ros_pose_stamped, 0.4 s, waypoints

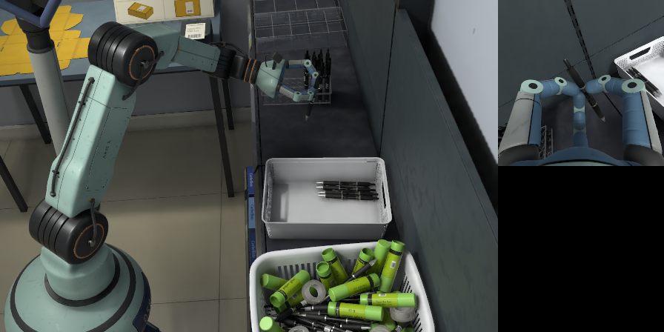R 518 366 179, 94 -23 -25, -34 -57 -75, 7, tips 0 -12 130, 15 7 131, -7 1 131. Base. Camera 434 -744 1012, -7 72 -69, 100 1 -8
pose: {position: {x: 0.5184, y: 0.3657, z: 0.1785}, orientation: {x: -0.667, y: 0.423, z: -0.581, w: 0.196}}
gripper: {position: 0.0070}
thumb: {thumb_x: 0.0000, thumb_y: -0.0115, thumb_z: 0.1300}
index: {index_x: 0.0145, index_y: 0.0075, index_z: 0.1314}
middle: {middle_x: -0.0066, middle_y: 0.0005, middle_z: 0.1309}
base: {forward: 0.0000, left: 0.0000, turn_left: 0.000}

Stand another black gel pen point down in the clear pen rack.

pose: {position: {x: 0.4897, y: 0.4810, z: 0.1674}, orientation: {x: -0.671, y: 0.214, z: -0.565, w: 0.430}}
gripper: {position: 0.0000}
thumb: {thumb_x: 0.0000, thumb_y: -0.0094, thumb_z: 0.1292}
index: {index_x: 0.0065, index_y: 0.0032, index_z: 0.1266}
middle: {middle_x: 0.0002, middle_y: -0.0006, middle_z: 0.1264}
